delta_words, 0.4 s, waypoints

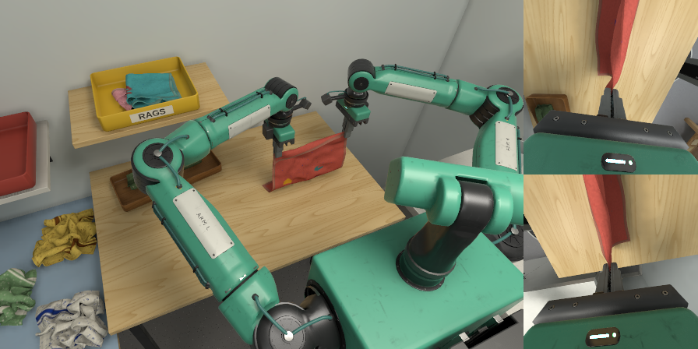R 276 733 841, 0 100 0, -38 0 93, 3. L 52 731 748, 0 100 0, 39 0 -92, 2. Base. Camera 921, 0 74 67, 100 -1 0

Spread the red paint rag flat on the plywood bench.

R right 9 down 23 near 23 tipaway 0 open 1 L right 10 down 24 near 23 tipaway 0 close 2 B500500500
